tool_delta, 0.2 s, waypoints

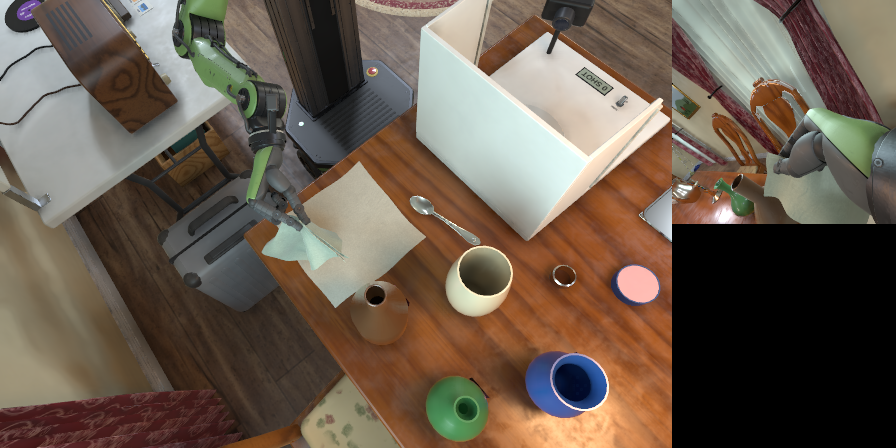R -161 698 284, 66 35 -66, -72 7 -69, 0, tips 16 37 126, 17 52 126, 6 45 63, -10 43 56. Camera 983, -13 92 37, 99 14 0

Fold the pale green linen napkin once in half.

R506524496507513498500t501520493i503482493m500500500r500500500
